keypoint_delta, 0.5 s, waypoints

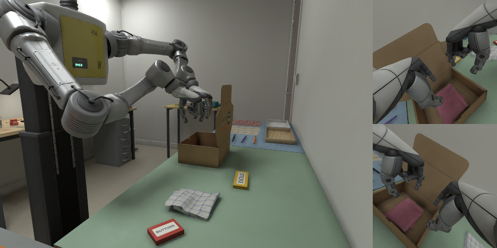R 29 152 891, 12 98 17, 99 -10 -13, 28, tips 13 20 134, 16 82 135, 7 47 80, -11 43 71. L 67 152 985, -2 98 -21, -82 10 57, 28, tips 14 -20 134, 16 -82 135, 7 -47 80, -11 -43 71. Base. Camera 344, 0 19 98, 100 0 0

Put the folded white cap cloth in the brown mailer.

R474510312464493510473507505t501500500m500500500r500500499 L474509308471494514463508517t500500500i500500500m500500500r500499499 B500500500
